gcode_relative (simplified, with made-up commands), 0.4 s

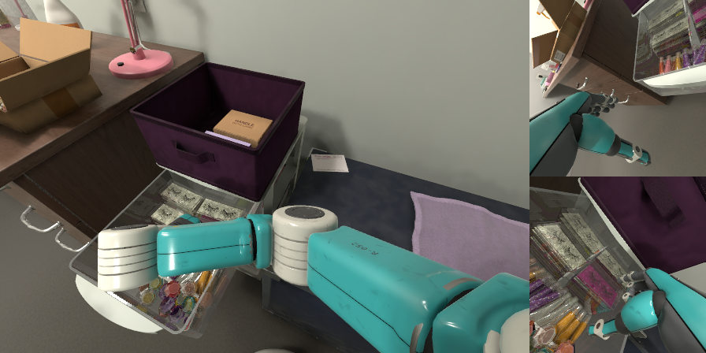R 374 34 74, 7 7 -100, 71 -71 0, 41, tips 10 -4 82, 10 65 83, 4 29 49, -7 26 44, -14 25 40. L 311 286 128, 0 0 -100, -100 0 0, 63, tips 10 8 81, 14 -69 82, 3 -70 83, -8 -70 80, -19 -69 68. Camera 158 -28 454, 61 -26 -75, -39 -92 0

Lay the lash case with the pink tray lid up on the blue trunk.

T1 G91 G1 X7.7 Y-8.5 Z-19.1 A0.2 B-0.6 C0.0 S40.9
